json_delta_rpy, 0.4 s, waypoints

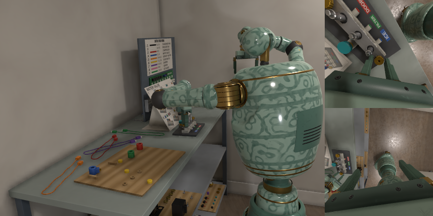R 408 -237 332, 0 0 -100, -57 -82 0, 110. L 513 141 66, 0 -1 -100, -97 25 0, 32. Base. Camera -746 1047 537, 83 -50 -23, -53 -85 -6

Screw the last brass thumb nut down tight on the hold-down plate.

{"right": {"position": {"x": -0.1, "y": 0.6, "z": 0.0}}, "left": {"position": {"x": 0.4, "y": 1.2, "z": -0.2}, "rotation": {"roll": 0.2, "pitch": 0.1, "yaw": 39.4}, "grip": 0.36}, "base": {"forward": 0.0, "left": 0.1, "turn_left": 0.0}}
